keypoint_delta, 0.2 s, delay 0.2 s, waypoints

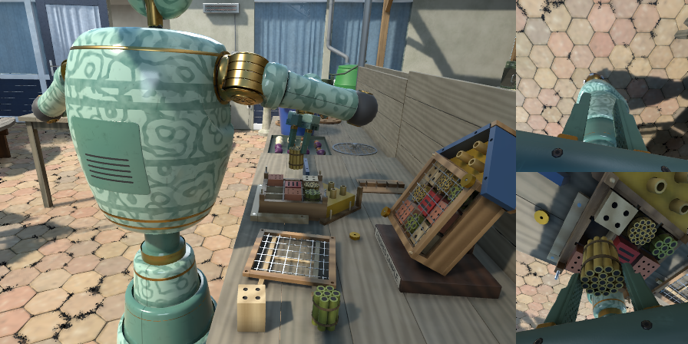R 139 327 1148, -18 97 -17, 65 -1 -76, 50. L -459 352 1305, 1 100 0, 98 0 21, 29. Base. Camera 514, 0 34 94, 100 -1 0

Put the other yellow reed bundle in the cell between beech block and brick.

R495500502504500496492501507 L500500500 B500500500
